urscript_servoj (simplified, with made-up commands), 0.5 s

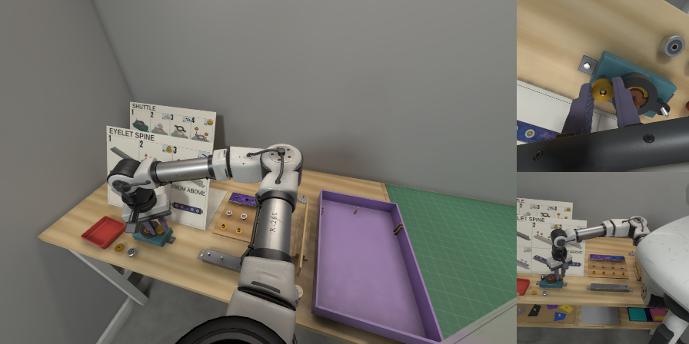R joints 37 97 -93 112 -85 84 -108, 675 152 61, 1 1 -100, -5 100 1, 23. Torso joints 591. Base. Camera 250 -28 591, 71 -25 -65, -33 -94 0
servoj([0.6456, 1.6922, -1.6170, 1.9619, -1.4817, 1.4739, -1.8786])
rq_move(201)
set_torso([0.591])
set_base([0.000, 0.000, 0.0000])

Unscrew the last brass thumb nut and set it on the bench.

servoj([0.6375, 1.6764, -1.6094, 1.9559, -1.4935, 1.5008, -2.6841])
rq_move(166)
set_base([0.000, 0.000, -0.0001])
